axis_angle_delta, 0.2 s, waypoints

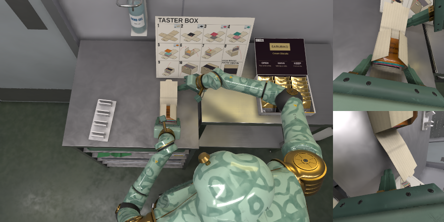R 580 -99 878, 37 61 -70, 26 66 71, 0. L 451 10 865, 68 -31 -66, -41 -91 0, 82. Base. Camera 117 144 1934, 33 -13 -93, -35 -94 0

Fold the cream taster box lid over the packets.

right position: -1.8 1.8 4.1; rotation: -0.97 0.18 -0.15 1.9; gripper: 0.0
left position: 0.0 0.0 -0.2; rotation: 0.83 0.13 -0.55 0.4; gripper: 7.8
base: 0.0 0.0 0.1
